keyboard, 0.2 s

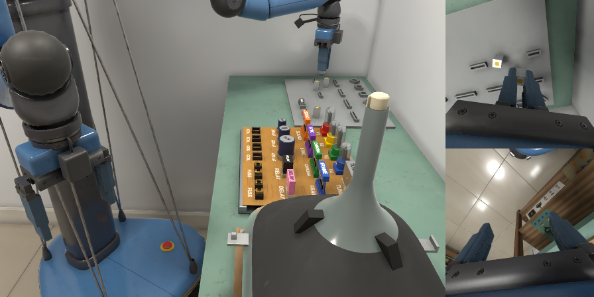R -221 359 439, 0 100 0, 66 0 75, 94. L 317 394 1192, 1 100 1, 46 -1 89, 15. Base. Camera 1221, -1 51 86, 100 2 0

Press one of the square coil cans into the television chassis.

L> a23 r9 s43 q2 x14
